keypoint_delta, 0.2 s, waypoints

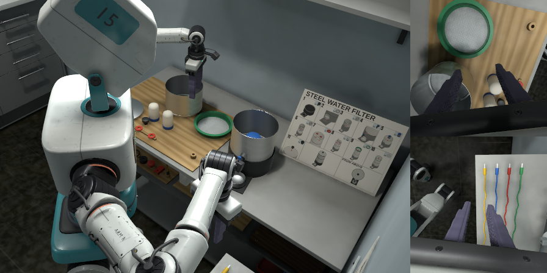R 62 845 567, 0 100 0, 68 0 -73, 32. L 4 905 1317, 1 100 0, -32 0 -95, 68. Base. Camera 1119, 3 66 75, 100 -5 0

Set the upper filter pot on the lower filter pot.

R500500500500500500500500500 L462508534498500500497500500 B500500500
